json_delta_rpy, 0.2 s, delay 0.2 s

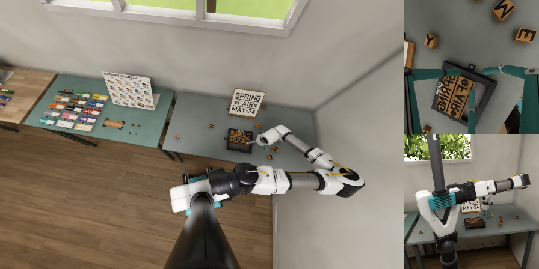R 260 -524 69, 18 -12 -98, -81 55 -22, 57, tips 0 -35 179, 31 17 180, -30 17 179. Base. Camera 29 -25 1123, 36 -8 -93, -24 -97 -1

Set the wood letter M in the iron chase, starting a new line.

{"arm": {"position": {"x": -18.7, "y": -44.4, "z": -7.7}, "rotation": {"roll": 2.3, "pitch": 2.5, "yaw": -4.6}}}
